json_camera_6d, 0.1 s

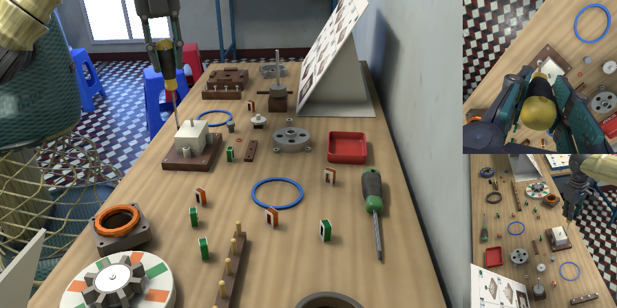R -130 -190 763, 9 87 49, 97 -20 17, 31. Camera 423, -8 -86 -51
{"arm": {"position": [-0.130, -0.190, 0.763], "rotation": [-0.246, -0.457, 0.855, 0.965, -0.197, 0.172], "gripper": 0.031}}

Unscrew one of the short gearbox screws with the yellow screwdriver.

{"arm": {"position": [-0.131, -0.189, 0.763], "rotation": [-0.681, -0.312, 0.663, 0.727, -0.401, 0.557], "gripper": 0.021}}
